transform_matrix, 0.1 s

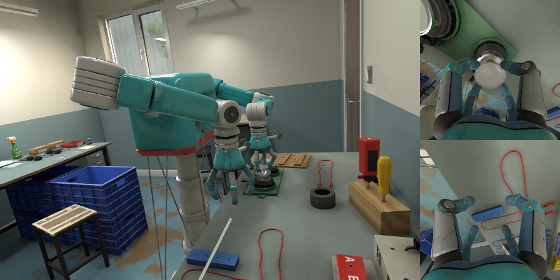R 305 -404 152, -1 -2 -100, 35 -94 1, 71, tips 0 -42 123, 42 0 123, 0 42 123, -42 0 123. L 340 -59 101, -1 0 -100, 99 -17 -1, 51, tips 0 32 123, 32 0 123, 0 -32 123, -32 0 123. Base. Camera 473 -1022 453, -31 92 -23, 95 29 -13
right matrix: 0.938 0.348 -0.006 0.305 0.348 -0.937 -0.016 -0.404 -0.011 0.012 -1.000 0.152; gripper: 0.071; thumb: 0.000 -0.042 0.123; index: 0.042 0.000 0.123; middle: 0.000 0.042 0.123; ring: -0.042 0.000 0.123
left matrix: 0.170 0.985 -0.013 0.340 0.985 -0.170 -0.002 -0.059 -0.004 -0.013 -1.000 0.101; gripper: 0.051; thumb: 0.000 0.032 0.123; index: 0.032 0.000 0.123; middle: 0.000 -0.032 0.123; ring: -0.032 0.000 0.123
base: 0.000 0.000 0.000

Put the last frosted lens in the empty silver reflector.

right matrix: 0.938 0.348 -0.006 0.305 0.348 -0.938 -0.015 -0.405 -0.011 0.012 -1.000 0.152
left matrix: 0.171 0.985 -0.012 0.344 0.985 -0.171 -0.002 -0.057 -0.004 -0.011 -1.000 0.091; gripper: 0.036; thumb: 0.000 0.028 0.122; index: 0.027 0.000 0.122; middle: 0.000 -0.025 0.122; ring: -0.027 0.000 0.122
